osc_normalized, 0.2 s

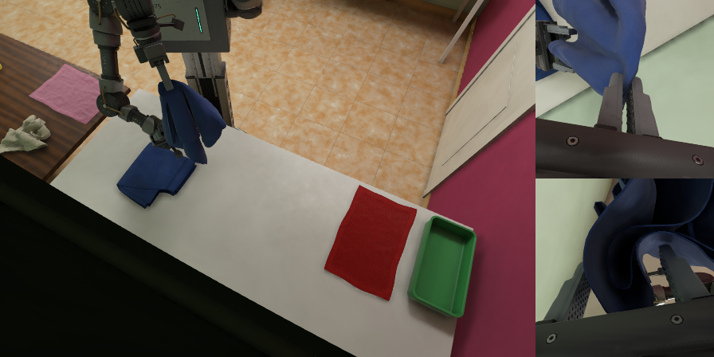R 542 -13 437, 39 43 82, -54 83 -18, 67. L 547 46 659, 31 15 -94, 85 39 34, 6. Base. Camera 1158 307 1272, -45 2 -89, 2 100 1

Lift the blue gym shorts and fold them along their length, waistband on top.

[0.000, 0.000, 0.000, 0.000, 0.000, 0.000, -0.22, 0.000, 0.000, 0.000, 0.000, 0.000, 0.000, 0.90, 0.000, 0.000, 0.000]
